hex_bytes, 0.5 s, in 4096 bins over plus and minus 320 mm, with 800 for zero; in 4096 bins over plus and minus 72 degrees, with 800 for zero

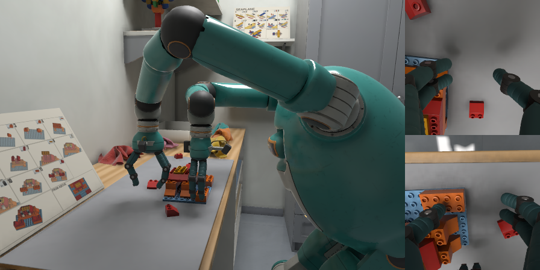R -3 277 776, 0 100 0, -14 0 -99, 71, tips 0 -44 146, 12 44 146, -12 44 146. L -152 268 805, -1 100 -1, -100 -1 7, 53, tips 0 36 146, 12 -34 147, -12 -34 146. Base. Camera 338, 0 16 99, 100 -1 0

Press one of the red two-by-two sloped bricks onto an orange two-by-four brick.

7B16E36DD8197D09B69048008377FD8007C38058007C3805722826761800800800937800800800800800800800800800800800800
